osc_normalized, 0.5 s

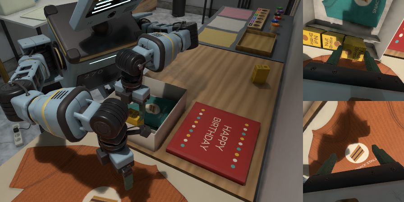R 656 -220 121, -1 0 -100, 100 -1 -1, 100. L 485 -61 131, 0 -1 -100, 91 41 -1, 60. Base. Camera 1011 -360 683, -63 45 -64, 59 81 0

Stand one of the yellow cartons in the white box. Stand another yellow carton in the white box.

[0.000, 0.000, 0.000, 0.000, 0.000, 0.000, -0.82, -0.002, -0.003, -0.082, 0.000, 0.000, 0.000, -0.04, 0.000, 0.000, 0.000]
